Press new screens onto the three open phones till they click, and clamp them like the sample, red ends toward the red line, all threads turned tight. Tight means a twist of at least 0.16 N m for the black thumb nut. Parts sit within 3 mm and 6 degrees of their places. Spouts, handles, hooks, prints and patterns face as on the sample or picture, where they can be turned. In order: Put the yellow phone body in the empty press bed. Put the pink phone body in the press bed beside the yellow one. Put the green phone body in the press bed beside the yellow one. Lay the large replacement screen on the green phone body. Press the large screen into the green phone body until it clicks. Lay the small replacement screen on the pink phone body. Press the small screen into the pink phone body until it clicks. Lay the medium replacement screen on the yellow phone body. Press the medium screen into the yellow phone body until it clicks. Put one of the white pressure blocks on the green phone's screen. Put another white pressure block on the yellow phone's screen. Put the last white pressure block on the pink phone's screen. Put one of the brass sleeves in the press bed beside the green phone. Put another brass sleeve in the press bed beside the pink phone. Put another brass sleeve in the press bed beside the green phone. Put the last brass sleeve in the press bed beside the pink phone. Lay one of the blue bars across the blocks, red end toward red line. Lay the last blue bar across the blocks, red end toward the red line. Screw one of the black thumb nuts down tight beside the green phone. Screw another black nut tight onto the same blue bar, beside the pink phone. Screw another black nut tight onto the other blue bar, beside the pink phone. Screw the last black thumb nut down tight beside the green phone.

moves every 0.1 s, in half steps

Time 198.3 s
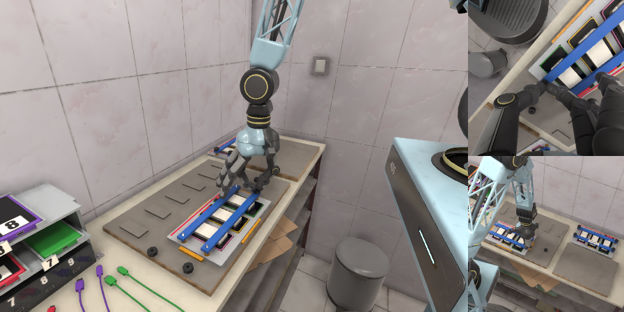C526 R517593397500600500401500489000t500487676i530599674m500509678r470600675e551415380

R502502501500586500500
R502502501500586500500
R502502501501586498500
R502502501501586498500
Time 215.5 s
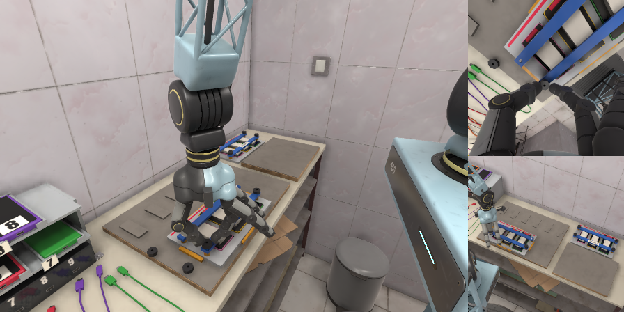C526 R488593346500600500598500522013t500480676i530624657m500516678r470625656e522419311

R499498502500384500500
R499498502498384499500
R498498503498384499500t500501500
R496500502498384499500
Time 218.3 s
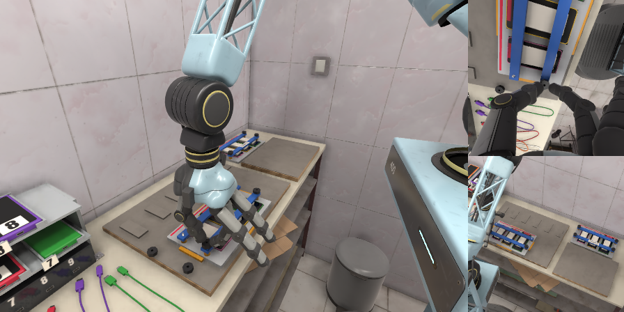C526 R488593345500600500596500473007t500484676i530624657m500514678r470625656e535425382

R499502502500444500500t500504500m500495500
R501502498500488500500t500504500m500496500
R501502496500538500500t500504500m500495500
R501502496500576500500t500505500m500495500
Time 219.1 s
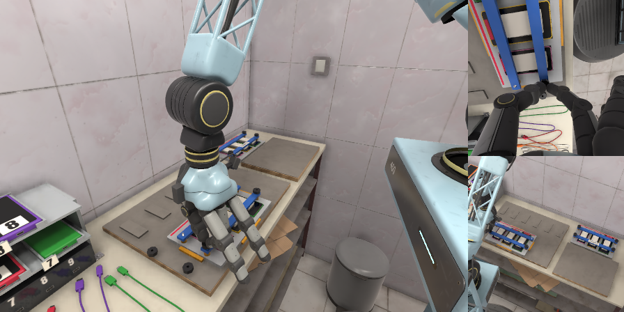C526 R487593345500600500569500428000t500487676i530622659m500510678r470621660e534422374

R497502498501610498500t500509496i500490508r500492506
R497502498500614500500i500493505r500492506
R497502498500616500500i500495503r500492506
R498502499500618500500i500497502r500492505
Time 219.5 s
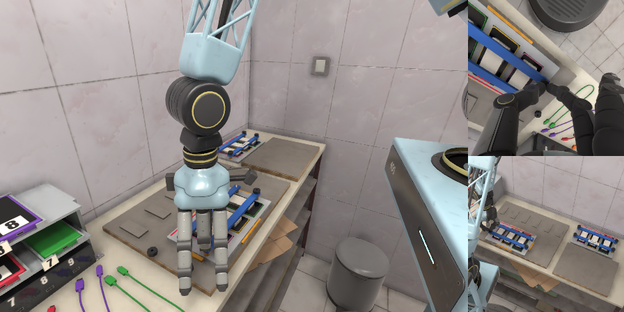C526 R487593344500600500498500400000t500487676i530608670m500510678r470612667e531418362

R497502501500620500500r500492505
R497502501500620500500r500492505
R497504501500620500500r500492505
R499504502500620500500r500492504
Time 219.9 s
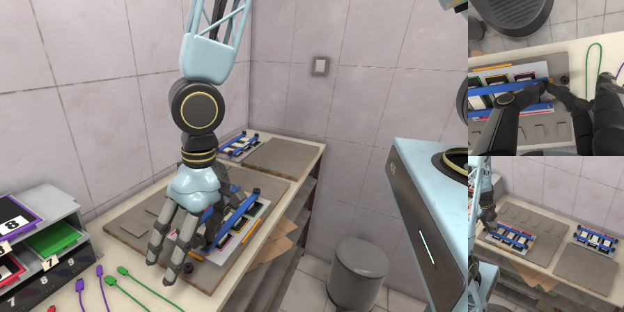C526 R486593345500600500425500434000t500487676i530605672m500510678r470603673e529417352

R499504502500620500500
R499502502502620501500
R501504503503618499500r500497501
R502504501501618498500
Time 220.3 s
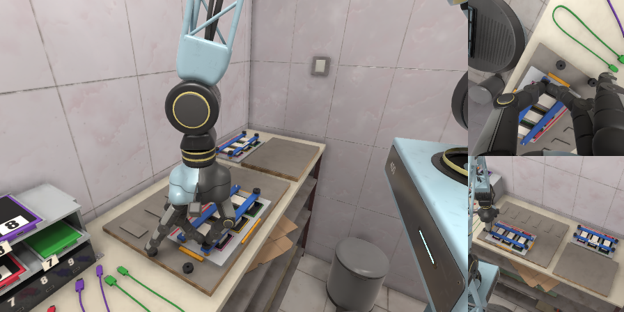C526 R486593346500600500401500511000t500487676i530605672m500510678r470597675e527416342

R502504501500620500500
R502502501502620501500
R503502499502620501500
R503502499500620500500
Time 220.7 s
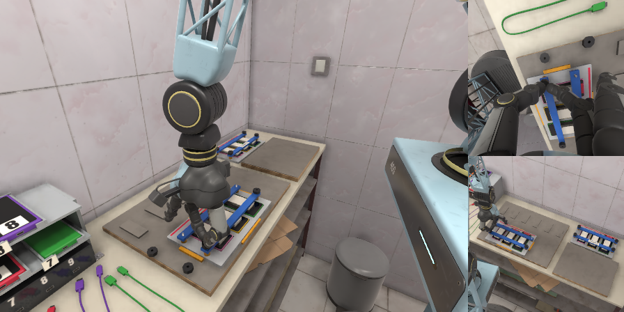C526 R487593346500600500441500581000t500487675i530606672m500510678r470595676e526416334

R503502499500620500500
R503502499501618498500
R503502499501618498500e489506453
R503502499501620498500
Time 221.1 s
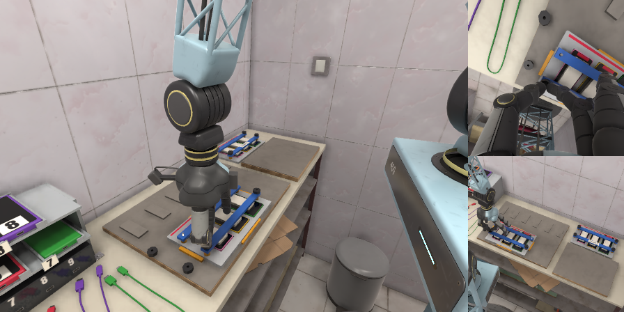C526 R487593346500600500520500598000t500488675i530606672m500510678r470595676e524416325

R504504498503620499500
R502502497503620499500
R502502497502618501500i500504498
R502504497500616500500t500505498i500505496m500491496r500508496
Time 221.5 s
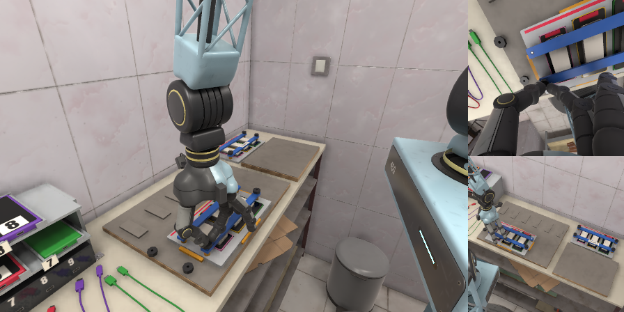C526 R488593346500600500586500551000t500487675i530606672m500510678r470595676e522418314

R499502497500608500500t500499500i500513491m500500499r500517491
R499502497501570498500t500495500i500510492m500505500r500523487
R500502500501530498500i500513490m500506500r500522485
Rt500494501i500510492
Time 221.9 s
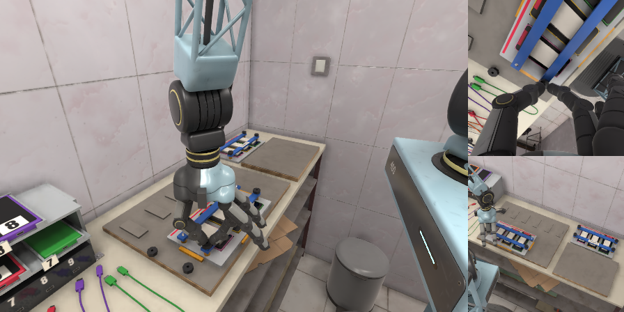C526 R488593345500600500600500504003t500486675i530616664m500512677r470613666e521420306

R499502502t500494501r500508493
R497502501502494501500m500501500
R496502502502458501500t500494502
R498500503500418500500t500494502
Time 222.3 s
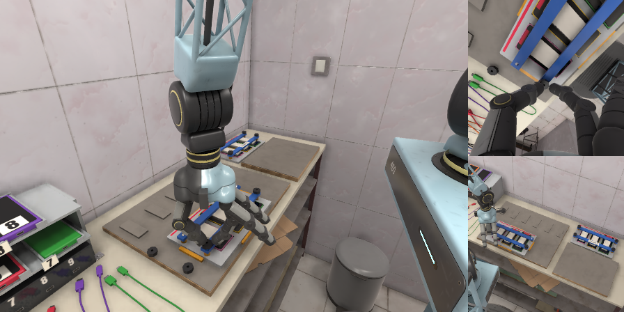C526 R488593345500600500599500515010t500483675i530625657m500516678r470624657e521420307

R497500505500392500500t500495502
R497500505499386502500
R496500502497384501500
R498498503498384499500
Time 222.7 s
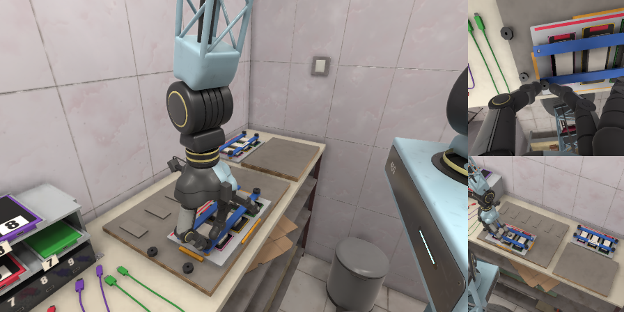C526 R488593346500600500559500581014t500479676i530625657m500516678r470625657e523417319

R497498501500384500500t500500501
R496498499499386502500
R496500502497386501500t500503499
R496500502498384499500t500503499
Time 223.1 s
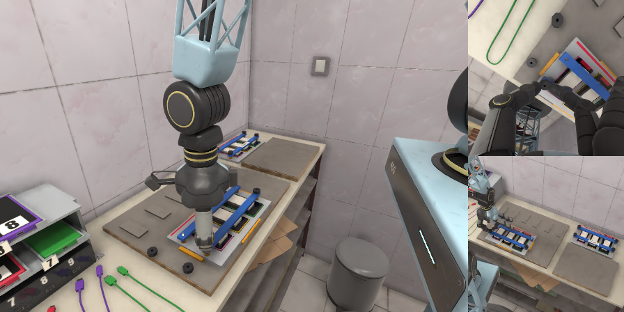C526 R487593346500600500480500598014t500479677i530625657m500516678r470625657e524416329

R497498498500384500500t500503499
R498498496499384502500t500503499
R498498499497386501500
R498500499498386499500
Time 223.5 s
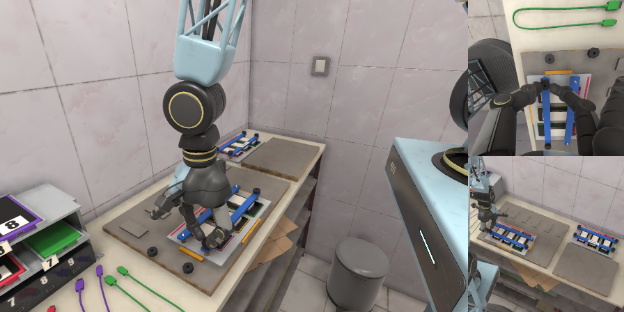C526 R486593346500600500414500551011t500482676i530625657m500516678r470625657e526416338

R498500496500386500500
R501500496500384500500
R501500498498384499500
R501500498498386499500
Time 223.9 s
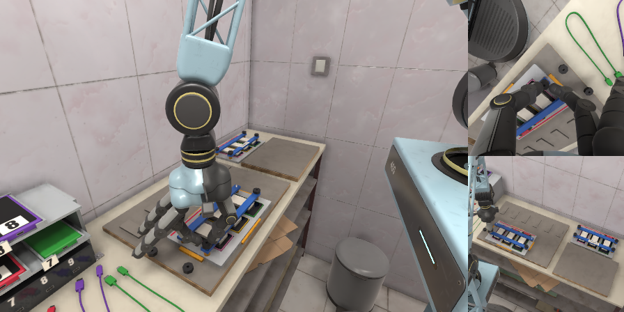C526 R486593345500600500405500470010t500482676i530625657m500516678r470625657e528416346

R501500498497386501500
R502500497497386501500
R504502498500386500500e512510557
R504502498500384500500
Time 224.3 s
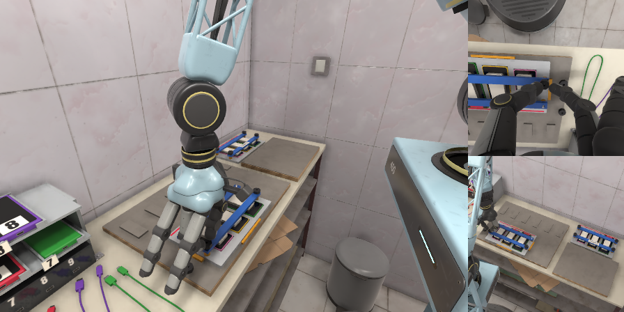C526 R486593345500600500448500414010t500482676i530625657m500516678r470625657e530417357

R503500499497384501500
R503500502497386501500
R503502502500390500500
R503502499500392500500
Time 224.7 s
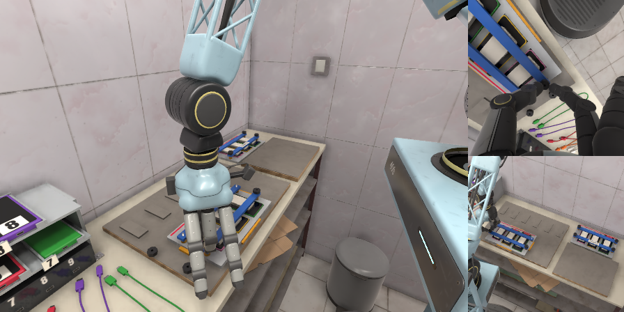C526 R487593345500600500528500404010t500482676i530625657m500516678r470625657e532420369

R503500499498396499500
R502502504498398499500
R501502503499400502500t500503500m500498500
R502502501499402502500t500505500m500496500
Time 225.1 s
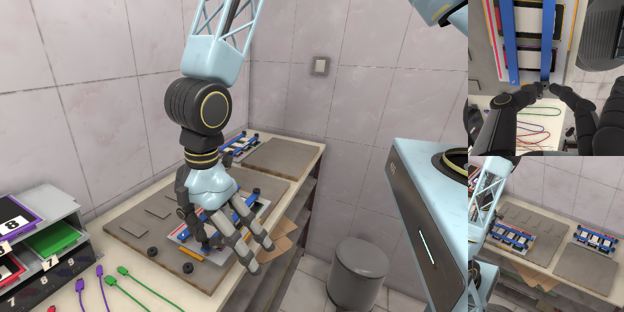C526 R488593345500600500590500457010t500483676i530625657m500516678r470625657e535425380

R502500501500410500500
R502500501500444500500t500505500m500496500
R500502500498488499500t500505500m500496500
R502502497498540499500t500505500m500496500
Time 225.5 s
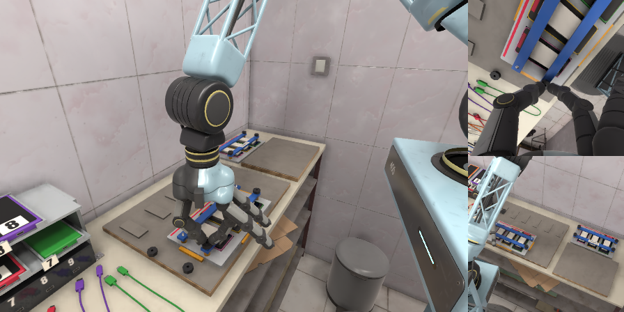C526 R487593345500600500600500497002t500487676i530625657m500512678r470625657e537427386

R502504497500576500500t500502499m500497499
R501504496501596498500t500504498i500498502m500492497r500496503
R499504497501602498500t500507496i500493506m500487494r500493506
R498504499500606500500t500509496i500491508m500486494r500493506
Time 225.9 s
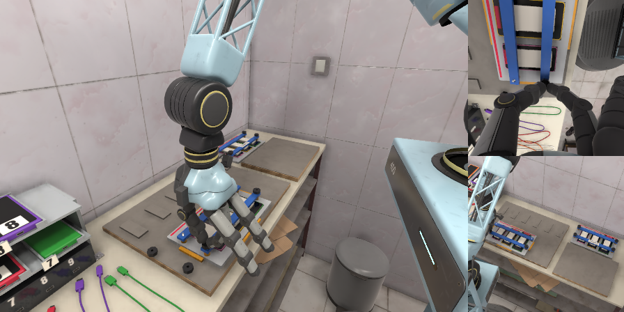C526 R487593345500600500581500442000t500488676i530623659m500511678r470621659e534423377

R500504500500608500500i500491507r500492506
R498504499500610500500i500492506r500492506
R498504499501614498500i500492506r500492506
R498504499501616498500i500492505r500492505
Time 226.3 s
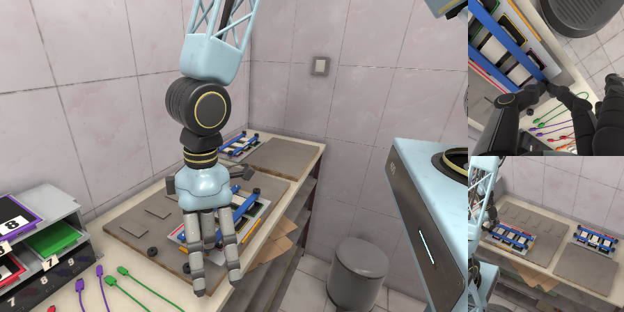C526 R487593344500600500518500402000t500488676i530613667m500510678r470613666e532419365

R498504499500618500500i500492505r500492505
R500504500500620500500i500495503m500487494r500492505
R500504500500620500500i500494503r500492505
R499504502500620500500i500494503r500492504
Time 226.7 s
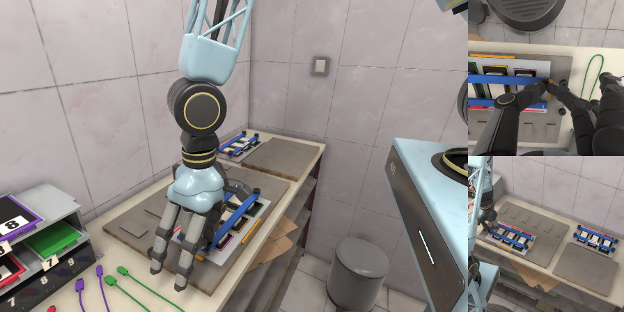C526 R486593345500600500440500420000t500488676i530605672m500510678r470603672e529417354

R499504502500620500500
R499504502500620500500i500495502r500496502
R499504502500620500500i500495502r500496502
R499504502500620500500
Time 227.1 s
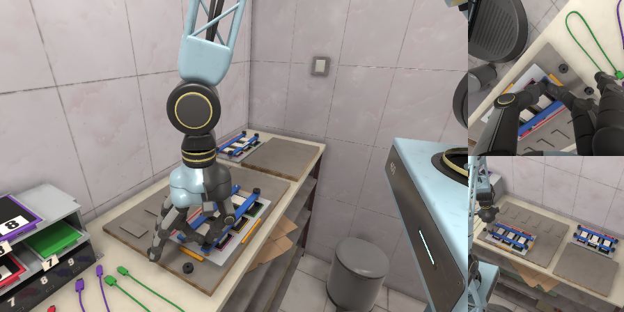C526 R486593346500600500400500491000t500488676i530598675m500510678r470597675e527416345

R500504500500618500500i500497501
R500504500503618499500
R502504501503620499500
R502504501502620501500
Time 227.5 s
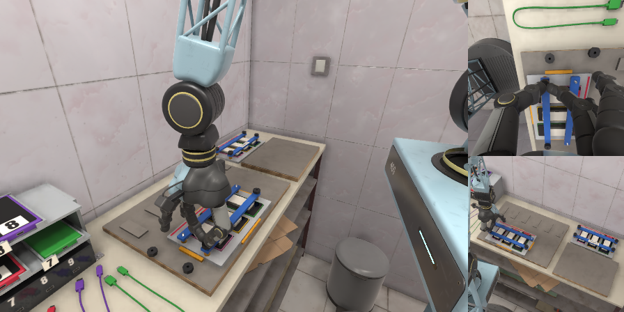C526 R486593346501600500426500567000t500488675i530595676m500510678r470595677e526416336

R502502501502620501500
R502502501502620501500
R502502501501620498500
R502502501500620500500
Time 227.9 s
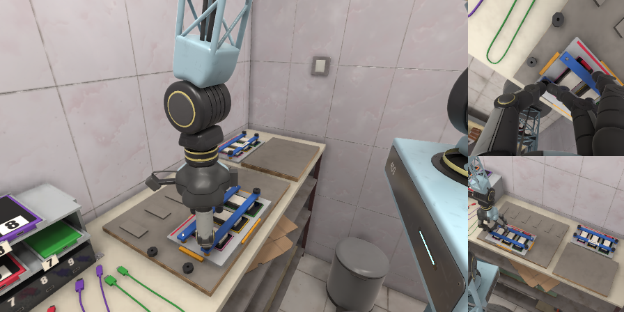C526 R487593346500600500500500600000t500488675i530595676m500510678r470595677e524416327

R503502499503618499500e489508453
R503502499503618499500
R501504498503620499500
R501504498502620501500t500508496r500501499
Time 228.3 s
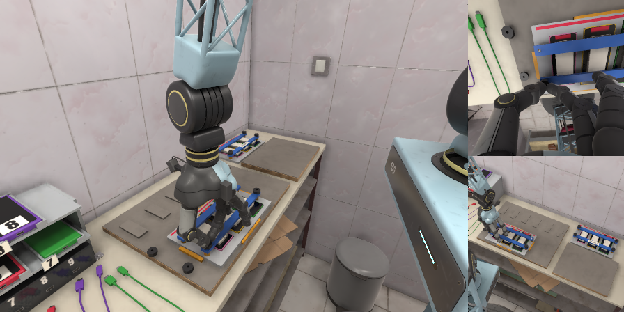C526 R488593346500600500566500575000t500488675i530595676m500510678r470595677e523417318

R501504498503618499500t500504498i500509496m500492496r500509495
R501502498501608498500t500498500i500517491m500500499r500522487
R500502500501570498500t500495500i500522487m500505500r500522486
R500502500500530500500t500494501m500506501r500516489
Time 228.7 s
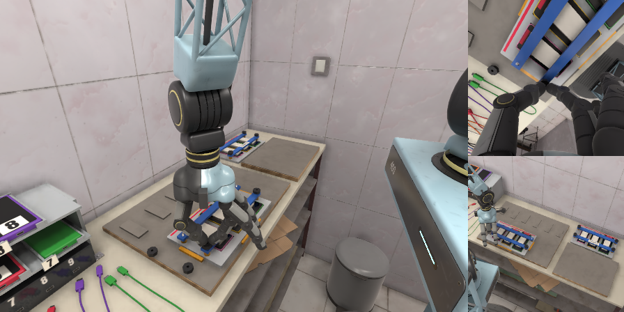C526 R488593345500600500600500508000t500487675i530606671m500510677r470608670e521420307

Rt500493501i500515489r500512491
Ri500510492
R496502502502494501500t500493502m500501500
R497502505502456501500r500503498
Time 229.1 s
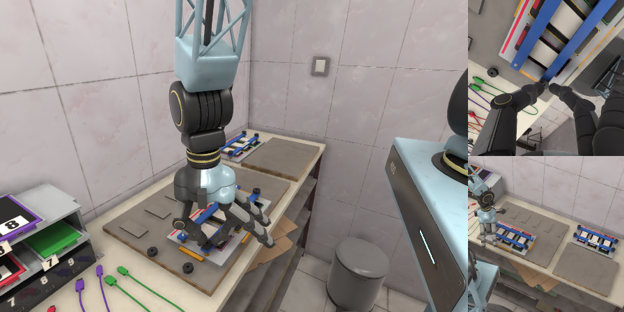C526 R488593345500600500600500505008t500484675i530624658m500516678r470623658e521420307

R497500508502416501500t500493502
R495500507500392500500
R495500504500386500500
R496500502500386500500
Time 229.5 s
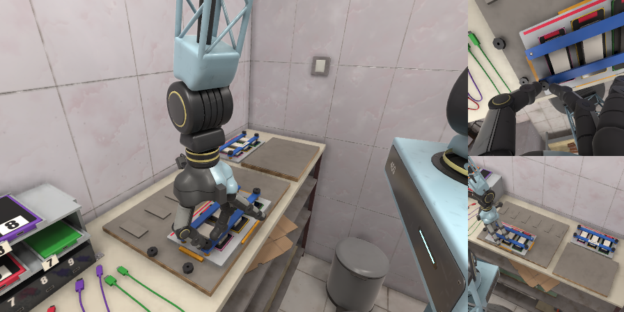C526 R488593346500600500581500559012t500480676i530623658m500516678r470624658e522418317

R498498503499388502500t500498501
R496498502497388501500t500500501
R496498502498388499500
R496498499500388500500t500502500
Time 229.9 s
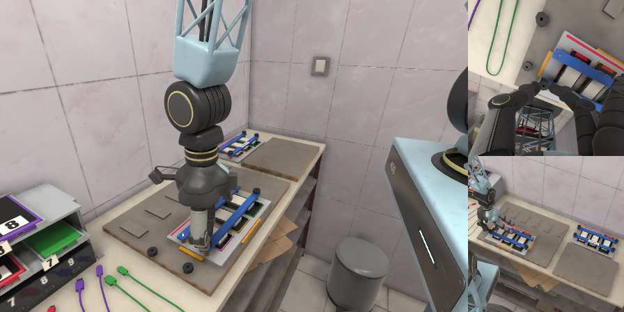C526 R487593347499600500512500599015t500478677i530623658m500516678r470624658e524416328

R497498498499388502500t500503500
R498500499497388501500t500503499
R497500501498388499500t500503499
R497500498500388500500
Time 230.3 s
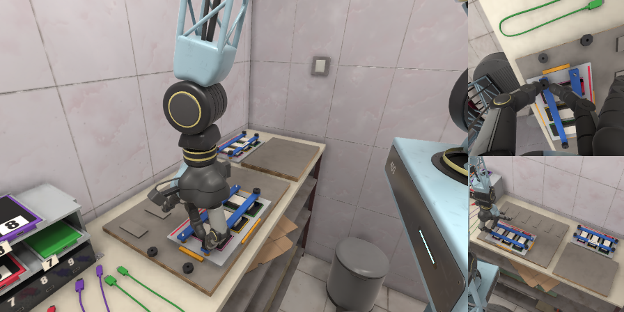C526 R486593346500600500429500570012t500480677i530623658m500516678r470624658e526416337

R498498496499388502500t500502499
R499498497497388501500t500502499
R498500499498388499500
R499500497500388500500
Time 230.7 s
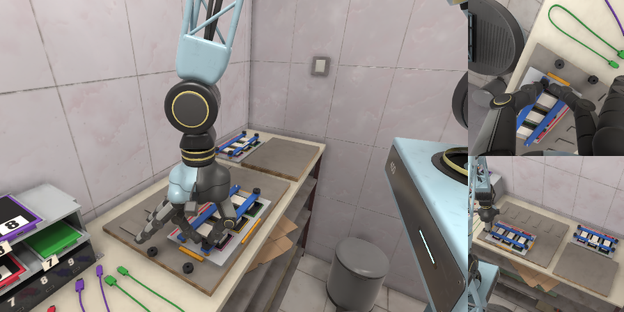C526 R486593346500600499400500497010t500482676i530623658m500516678r470624658e527416345

R501500496500388500500
R502500497498388499500
R501502498498388499500
R503502499497388501500
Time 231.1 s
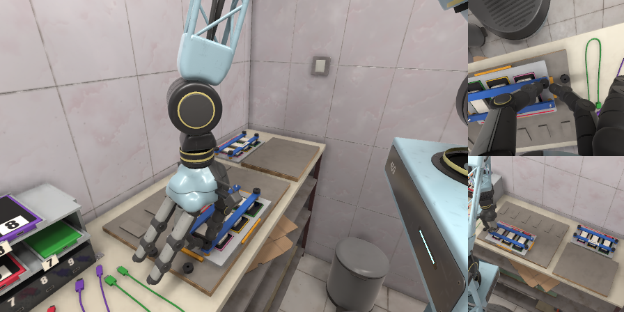C526 R486593345501600500434501425010t500482676i530623658m500516678r470624658e529417354

R504500498499388502500
R506500499500388500500
R504500498500388500500
R503502499498388499500
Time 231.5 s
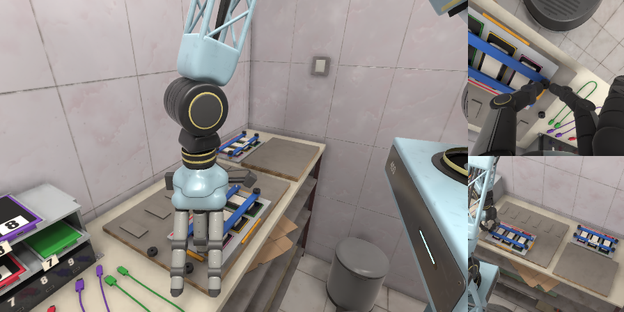C526 R487593344501600501499501400010t500482676i530623658m500516678r470624658e531419364

R503502502498388499500t500501500m500498500
R502500501497392501500t500504500m500495500
R502500501499398502500
R501500503500432500500t500504500m500495500e510514538
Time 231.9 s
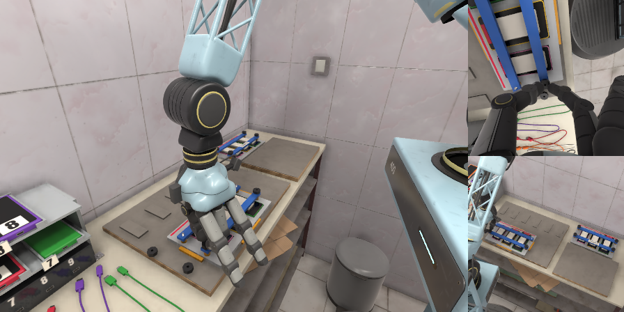C526 R487593345501600500570500429006t500484676i530623658m500513678r470624658e533423375

R500502500500476500500t500504500m500495500
R500502500500532500500t500504500m500499500
R498502499500576500500t500504500
R497502498500602500500t500504498i500501499m500491496r500500499
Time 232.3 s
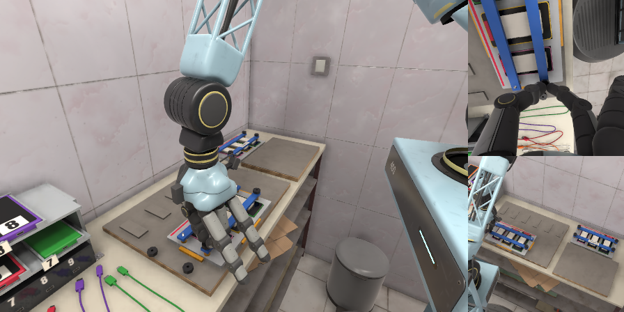C526 R487593345501600500568500427000t500488676i530623658m500511678r470624658e533422374

R497502498500608500500t500512494i500498502m500479490r500497502
R496502499502612501500t500519490i500494505m500467482r500494505
R496502499502614501500t500521489i500491507m500465480r500493506
R494502501500616500500i500490508r500494504
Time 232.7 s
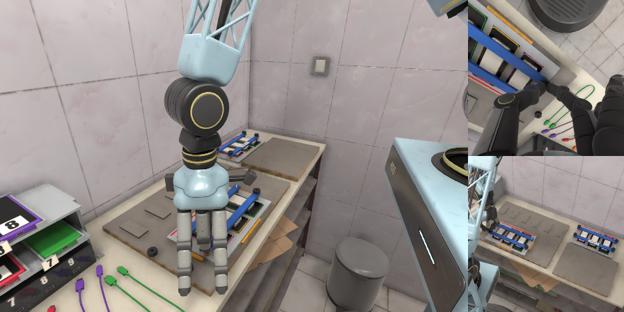C526 R487593345500600500497500400000t500488676i530617664m500510678r470615665e531419363

R496502502500616500500i500493505r500495503
R496502502500614500500i500497502r500496503
R496502502503614499500i500498501r500492505
R498502503502616501500i500497502
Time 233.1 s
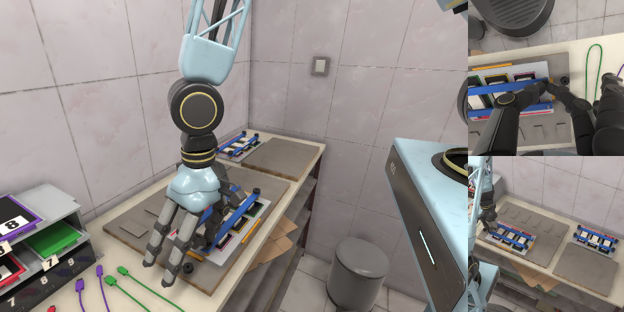C526 R486593345501600499426500433000t500488676i530609669m500510678r470609669e529417354

R498502503502616501500i500496502r500497502
R498502503502616501500i500496503r500497501
R498502503500614500500
R499502504502614501500i500497502r500498501
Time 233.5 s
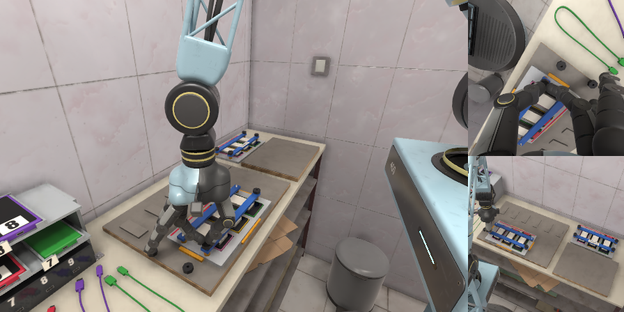C526 R486593346500600499400500508000t500487676i530606672m500509678r470603673e527416345

R499502504502616501500i500502499r500496502
R501502503503616499500r500495502
R501502503502614501500i500503498r500496502
R501502503502614501500r500496501
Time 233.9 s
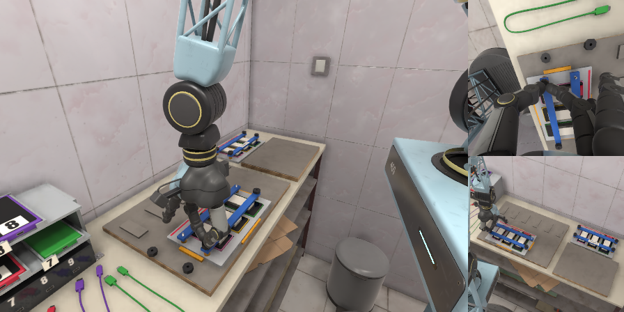C526 R487593346500600499437500578000t500487676i530607671m500509678r470598675e526416336

R501502503502616501500r500496501
R501502503501616498500i500499500
R501502503503614499500
R500502500503606499500i500498501
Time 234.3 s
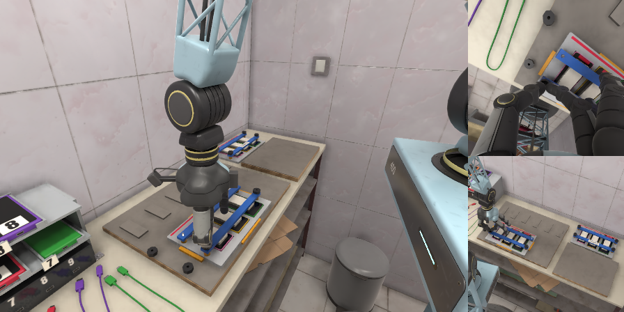C526 R487593346500600499513501599000t500487676i530605671m500509678r470594676e524416326

R499502502502594501500i500495503
R499502502502578501500e493506468
R499502502503564499500
R498502503503544499500
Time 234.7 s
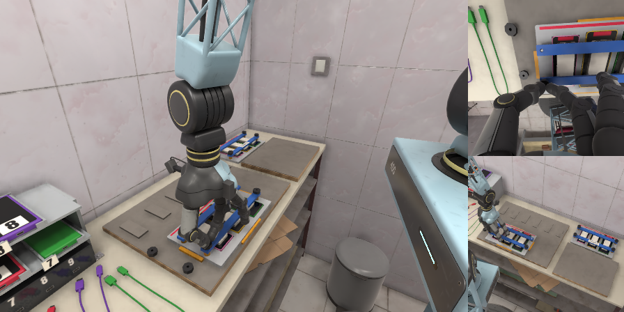C526 R488593346500600500564500577000t500487676i530601674m500509678r470594676e523417319

R498502503502522501500
hold
hold
R498500503501524498500
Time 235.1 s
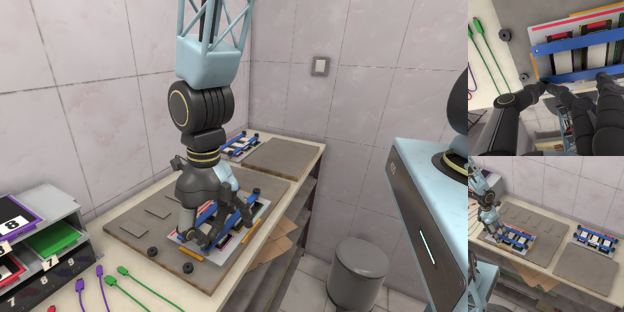C526 R488593346499600500571500571000t500487676i530601674m500509678r470594676e523417318

R499500502500544500500
R499500502502550501500
R499500502502542501500
R499500502503526499500
